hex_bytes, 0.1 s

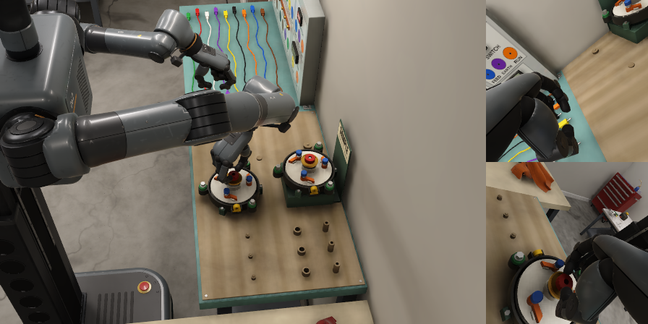R -18 1074 938, 0 100 0, -73 0 -68, 9, tips 17 28 107, 25 63 109, 6 44 70, -13 41 62. L -67 1031 1222, 0 100 0, -99 0 -11, 9, tips 17 -28 108, 25 -64 109, 6 -44 75, -13 -40 66. Base. Camera 1148, 1 74 67, 100 -1 0

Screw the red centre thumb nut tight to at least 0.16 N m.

80C7F3800800804A96FFF7FD80D8018008008008008017E97FF8017E9800800800800800800E94800800800800800800800800800800800800800800800
